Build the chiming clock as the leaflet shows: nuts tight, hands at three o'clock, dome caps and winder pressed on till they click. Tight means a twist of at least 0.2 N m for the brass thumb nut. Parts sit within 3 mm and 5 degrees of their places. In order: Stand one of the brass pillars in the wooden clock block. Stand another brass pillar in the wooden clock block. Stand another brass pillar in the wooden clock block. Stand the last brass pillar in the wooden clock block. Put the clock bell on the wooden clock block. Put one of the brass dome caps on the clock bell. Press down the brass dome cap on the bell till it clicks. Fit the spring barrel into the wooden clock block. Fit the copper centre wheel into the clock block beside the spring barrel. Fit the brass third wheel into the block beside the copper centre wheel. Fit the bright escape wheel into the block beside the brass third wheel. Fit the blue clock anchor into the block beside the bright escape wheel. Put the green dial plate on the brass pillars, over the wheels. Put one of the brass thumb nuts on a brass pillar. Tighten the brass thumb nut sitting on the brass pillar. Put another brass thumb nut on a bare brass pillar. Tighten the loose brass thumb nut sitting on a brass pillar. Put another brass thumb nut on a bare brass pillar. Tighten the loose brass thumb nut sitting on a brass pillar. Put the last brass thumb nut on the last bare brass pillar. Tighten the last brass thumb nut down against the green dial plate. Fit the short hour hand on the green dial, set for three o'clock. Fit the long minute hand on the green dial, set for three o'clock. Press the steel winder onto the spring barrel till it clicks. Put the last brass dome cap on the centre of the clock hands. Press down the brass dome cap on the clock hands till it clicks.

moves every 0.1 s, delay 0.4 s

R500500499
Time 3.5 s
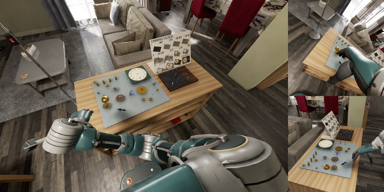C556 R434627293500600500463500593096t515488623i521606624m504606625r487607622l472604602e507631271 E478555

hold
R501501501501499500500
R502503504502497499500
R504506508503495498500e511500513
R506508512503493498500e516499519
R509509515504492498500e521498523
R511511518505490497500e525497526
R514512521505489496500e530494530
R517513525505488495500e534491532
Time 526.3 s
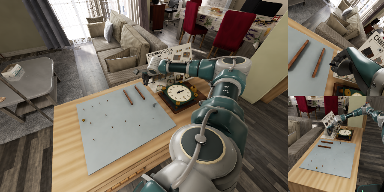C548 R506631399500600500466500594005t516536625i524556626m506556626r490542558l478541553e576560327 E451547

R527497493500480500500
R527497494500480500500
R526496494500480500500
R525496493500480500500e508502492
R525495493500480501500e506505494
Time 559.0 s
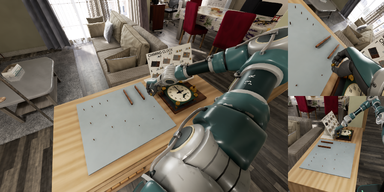C548 R515631374500600500437500577006t515535624i524559626m507554624r490542558l478541553e585534315 E451547

R548495512500505500500
R549495512500505500500
R547495513500505499500
R535502510500504499500
R520512505
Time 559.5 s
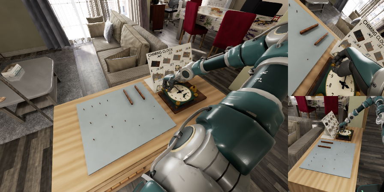C548 R542629382500600500446500584006t515535624i524559626m507554624r490542558l478541553e588528308 E451547

R507513502500501500500
R502506501
hold
hold
hold
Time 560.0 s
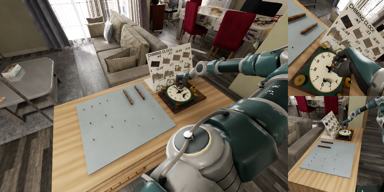C548 R562630388500600500452500588006t515535624i524559626m507554624r490542558l478541553e596537302 E451547

Rt503506498m500501500l501500500
hold
hold
hold
hold
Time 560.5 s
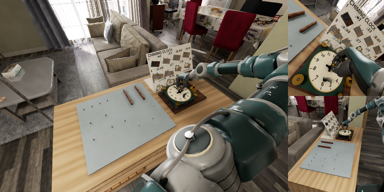C548 R563632388500600500453500588006t515535624i524559626m507554624r490542558l478541553e596538302 E451547

hold
hold
R498499499
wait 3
R501501498501500503500
R502502498501500505500
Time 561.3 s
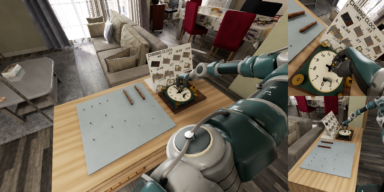C548 R563632388500600500453500588007t516535624i524559626m506555624r490542558l479541553e596538302 E451547

R503502499501500506500
R503501499500500505500
R501500499500500503500t501506499i499494498
hold
hold
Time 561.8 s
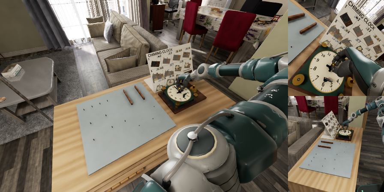C548 R563633388496600501453497588007t516535624i524559626m506555624r490542558l479541553e597541301 E451547

hold
R500502500
R500505500
R499504499
hold
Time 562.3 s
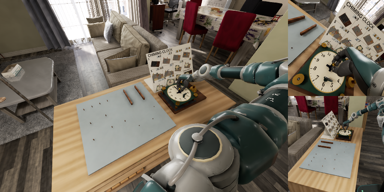C548 R564633388492600501453496588007t515535624i524559626m506555624r490542558l479541553e599544299 E451547

hold
hold
R499501499t503512496i498491497m499497499r500499501
R499502499t502512496i499492497r500500501
R498502499t501504499i500497499m500499500r500501500
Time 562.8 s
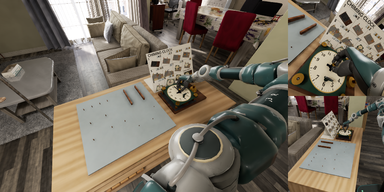C548 R564634388492600501453496588007t515535624i524559626m506555624r490542558l479541553e599545299 E451547

Rt500498500i500501500m501502500r500501499
Rt501497500i499502500m501503500r500500499
Rt501497500i499502500m500503500
R499499499t501497500i500503500m500503500
Rt500495500i500505500m500507500r500499501l500500501
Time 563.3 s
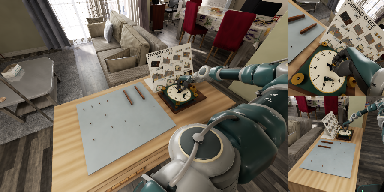C548 R564635388492600501453496588006t514535624i525559626m506554624r490543558l479541553e599545300 E451547

Ri500505500m500508501r500499502l500498503
Ri500503500m500506501
Rr500497504l501498503
Rl501499502
Rr500499503
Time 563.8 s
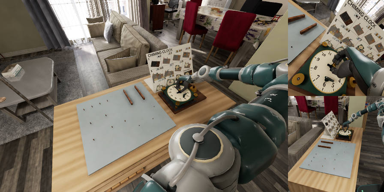C548 R564635388492600501453496588018t515530624i524564626m506562624r491542559l479541553e599545300 E451547

Rl500500502
R497495499500500496500r500500502
R495490499499500491500r499500502
R495487499r499501501l500501501
R497487499500500497500r500501501
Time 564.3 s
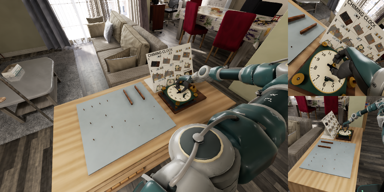C548 R564635388492600501453496588023t515528624i524566626m506566625r491539563l479538557e599545300 E451547

R499491499r500501501
hold
hold
Rt500502500i500496499m500498500
Rt500505500i500494499m500496500
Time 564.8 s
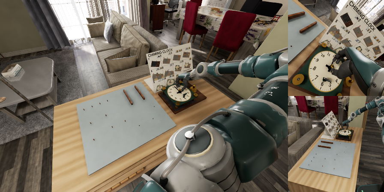C548 R563630388500600500452500588023t515528624i524566626m506566625r490540565l479539559e596538301 E451547

Ri500495500m500496500
Rt500504500i500496500m500496500
Rt500504500i500496500m500496500
Rt500504500i500495500m500496500
Rt500504500i500496500m500495500
Rt500504500i500495500m500495500
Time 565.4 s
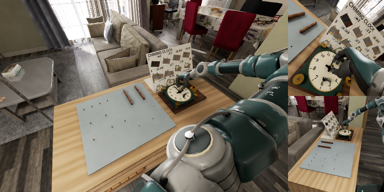C548 R563630388500600500452500588015t515532624i524561625m506562625r490540566l479539559e596538301 E451547

Rt500504500i500495500m500495500
Rt500504500i500496500m500495500
Rt500504500
R499502499t500504499i499497499m500498499
R499504499t502515494i497492497m499493496r500500498l500500498
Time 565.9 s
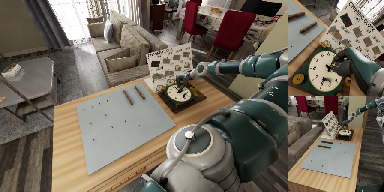C548 R563630388500600500452500588002t515537624i524555625m506555625r490540566l479539559e596538301 E451547

R499506499t503526488i496487494m498488493r500500497l501500497
R499506499t504531483i495484492m498485491r500500497
R499505499t505529484r500500497l501501497
R498505499i495485493m501490494r500500497
R498505499t503524486i494487494r500500497l500500498
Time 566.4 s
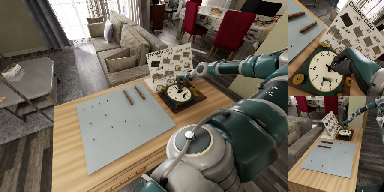C548 R563631388500600500452500588000t515542624i524550625m506551625r490540565l479539559e596538301 E451547

R498506499t503524486i494486493r500500497l500500498
Ri495483492l500500498
Rr500501498l500501498
Ri494485493r500501498l500501498
hold
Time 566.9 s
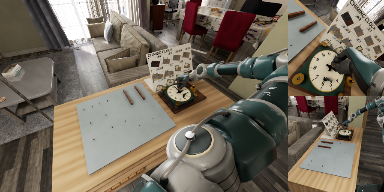C548 R563633388500600500453500588000t516549622i524551626m506546622r490540560l479540555e596539303 E451547

Rr500501499l500501499
R498507500
R498509500r499501499
Rr499501499
Rr500502499
hold
Rr500501500
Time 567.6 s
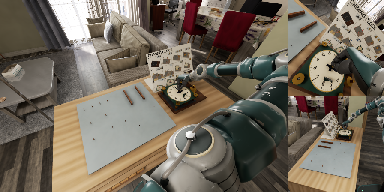C548 R563633388500600500453499588000t516549621i525549625m506546622r490541557l478542551e596540303 E451547

R498508500t502521489i495487494m499492495
R498503500t502516492i495489495m499494497
R498497500t501513494i495492496m499496498
R498494500t501510495i495494497m500497498
R499492499t502509496i497493497m501498499
R498493497t501502499i499498499m501502500r500499502l500499501
Rt500489502i501507500m501512502r500499503l501498505
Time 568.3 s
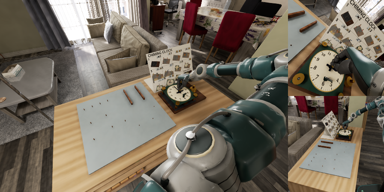C548 R563633389500600500453500588000t516549621i526548625m505546622r490543556l478542551e596540304 E451547

Rt499480503i501513500m501516502r500498508
Rt499479503i500512500r500498507l501499506
Rt499486502i499509500m500510502
Rm500505501r500500502l500499502
Rr500500502l500500501
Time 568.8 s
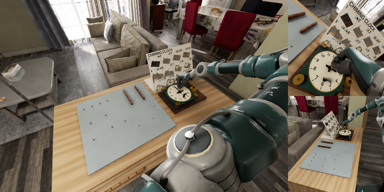C548 R563631388500600500452500588000t516549621i524552626m505548622r490543557l478541552e596538301 E451547

R499500499r500500501l500500501
R499505499
R499510499
R499512499
R499510499
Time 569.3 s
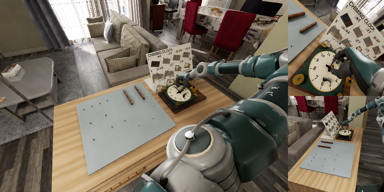C548 R563631388500600500452500588022t515528624i524566625m506565625r490541565l479539559e596538301 E451547

R499506499
hold
hold
Rt500503500i500497500m500497500
Rt500506500i500495500m500495500
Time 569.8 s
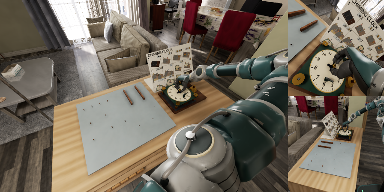C548 R563635388500600500452500588023t515528624i524566625m506566625r490540566l479539559e596540303 E451547

Ri500495500m500495500
Rt500505500i500495500m500495500
Rt500503500i500495500m500495500
Rt500499500i500495500m500495500
Ri500494500m500499500
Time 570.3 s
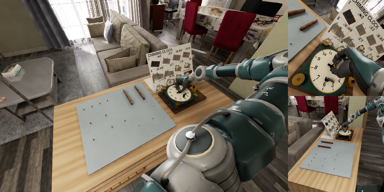C548 R563636388500600500452500588018t515530625i524563625m506563625r490540566l479539559e596540303 E451547

Ri500494500
Rt500503499i499498499m500498499
Rt500508498i499498498m500495498r500500499l500500499
Rt501512497i499497498m500494498r500500497l501500497
Rt501509498
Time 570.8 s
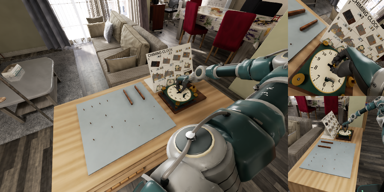C548 R563636388500600500452500588010t515532625i524555626m506558626r490540566l479539559e596540303 E451547

Rr500500497l501501497
Rr500500497
Rt500508498r500500497l500500498
Rr500500497l500500498
R499498499
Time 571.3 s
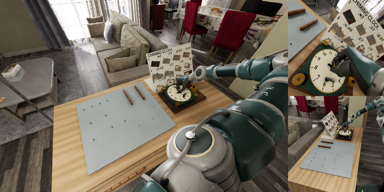C548 R563636388500600500452500588006t515534624i524554625m507557626r490540563l479539557e596540303 E451547

R499497499r500501497l500501498
hold
hold
R499499499t500510497m499493497r499501499l500501499
Rt500509498m499494497
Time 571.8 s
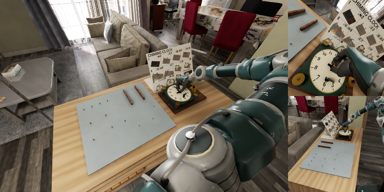C548 R563636388500600500452500588007t515534625i524554625m507557626r490540559l479540554e596540303 E451547

R499500499t500508498i499497499r500501499
Rr500501499
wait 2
Rt500504499i500499500m500497499
Rt500499500i500499500m500499500
Ri500501500m500501500
Rt500499500i500502500m500502500
Rt500498500i500503500m500502500
R499499499t500497500i500503500m500503500
Rt500493500i500510500m500508500r500498503l500499502
Rt500496500r500497504l501497503
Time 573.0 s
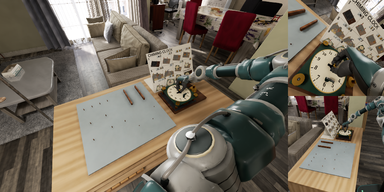C548 R563636388500600500452500588009t515532625i524555625m506558626r490543556l478542551e596540303 E451547

Rm500505499r500499506l501498505
Rm500501499r500500504
Rr500499503l500500502
Rt500501499r500500502l500500502
Rr500500502
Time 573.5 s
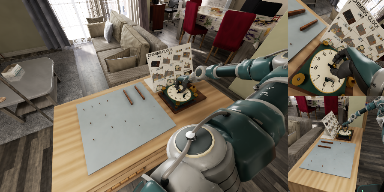C548 R563636388500600500452500588024t515527625i524565625m506566626r490540560l479539554e596540303 E451547

Rr500500502l500500502
Rr500500502
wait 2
R499490499
R500480499t500496500i500503500m500503500
R504472499t500491500i500509500m500509500
R510471498t500486500i500514500m500514500
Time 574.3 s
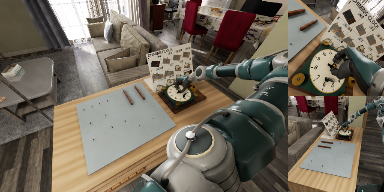C548 R563636388500600500452500588024t515528624i524566625m506566625r490540566l478539559e596540303 E451547

R520470499t500484500i499517500m500516500e507495484
R529468499t500482500i499517500m500517500
R534467498t500482500i500517500m500517500
R535466498t501485500i500513500m500517500
R534468498t500486499i500513499m500515500
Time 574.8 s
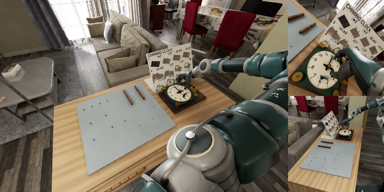C548 R566625387500600500452500588046t515516624i524578626m506578625r490540566l478539559e597537299 E451547

R531471499m500509500
R525477499i500505499
R518483499
R509490499
hold
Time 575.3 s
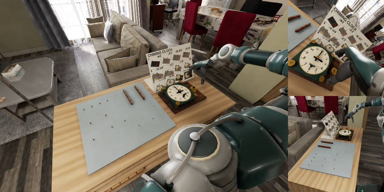C548 R581610387500600500453500588094t515492624i524601625m506603625r490540566l478539559e601536289 E451547

hold
hold
hold
hold
hold
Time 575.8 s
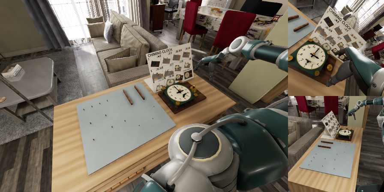C548 R590603387500600500453500588096t515488623i524605624m506606625r490540566l478539559e602536287 E451547

hold
hold
hold
hold
hold
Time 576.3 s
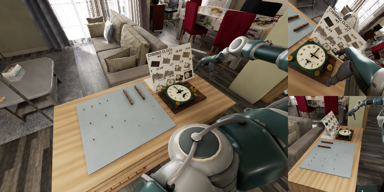C548 R590603387500600500453500588096t515488623i524605624m506606625r490540566l478539559e602536287 E451547

hold
hold
hold
hold
hold
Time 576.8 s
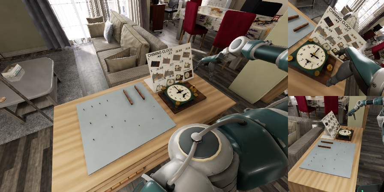C548 R590603387500600500453500588096t515488623i524605624m506606625r490540566l478539559e602536287 E451547

done
